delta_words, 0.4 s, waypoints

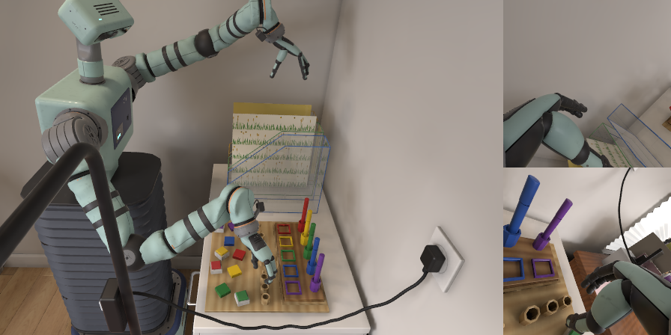R 62 701 590, 4 100 -4, 58 -5 -81, 42, tips 13 12 105, 20 67 106, 6 67 106. L 128 310 1006, 0 100 0, -100 0 -3, 81, tips 13 10 103, 18 -89 104, 3 -90 105. Camera 799, 3 54 84, 100 -5 0

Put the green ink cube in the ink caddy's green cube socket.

R left 52 down 47 near 24 tipnear 1 cw 17 tipleft 1 close 1t500500500i500500500m500500500 L right 0
